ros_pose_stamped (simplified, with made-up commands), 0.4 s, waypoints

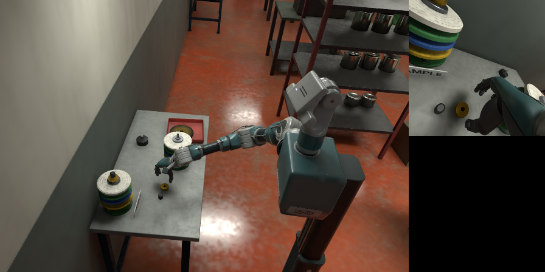R 578 -307 83, 1 -1 -100, 86 -50 1, 64, tips 15 8 124, 24 87 126, 6 87 125, -10 40 66, -21 39 60. Base. Camera 315 764 1246, 6 -78 -63, -99 -13 6
pose: {position: {x: 0.5783, y: -0.3071, z: 0.0830}, orientation: {x: 0.867, y: 0.499, z: 0.000, w: 0.005}}
gripper: {position: 0.0643}
thumb: {thumb_x: 0.0146, thumb_y: 0.0077, thumb_z: 0.1243}
index: {index_x: 0.0238, index_y: 0.0868, index_z: 0.1257}
middle: {middle_x: 0.0061, middle_y: 0.0870, middle_z: 0.1254}
ring: {ring_x: -0.0098, ring_y: 0.0405, ring_z: 0.0660}
little: {little_x: -0.0214, little_y: 0.0392, little_z: 0.0599}
base: {forward: 0.0000, left: 0.0000, turn_left: 0.000}

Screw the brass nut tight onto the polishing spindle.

pose: {position: {x: 0.5767, y: -0.3020, z: 0.0583}, orientation: {x: 0.897, y: 0.442, z: 0.000, w: 0.003}}
gripper: {position: 0.0688}
thumb: {thumb_x: 0.0147, thumb_y: 0.0050, thumb_z: 0.1242}
index: {index_x: 0.0238, index_y: 0.0890, index_z: 0.1256}
middle: {middle_x: 0.0061, middle_y: 0.0893, middle_z: 0.1253}
ring: {ring_x: -0.0099, ring_y: 0.0404, ring_z: 0.0656}
little: {little_x: -0.0208, little_y: 0.0390, little_z: 0.0601}
